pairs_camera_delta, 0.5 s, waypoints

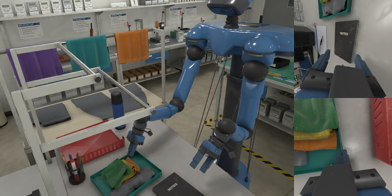R -92 313 1203, -31 94 13, -65 -31 69, 3. L 233 313 962, -57 82 0, 64 44 63, 80. Base. Camera 834, -5 -89 -45

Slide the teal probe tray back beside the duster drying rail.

R: position x=-46 y=+24 z=-44 rotation rx=-0.2 ry=+0.2 rz=+0.5 grip=-3 | L: position x=+0 y=+0 z=+0 | base forward=+0 left=+0 turn_left=+0.0
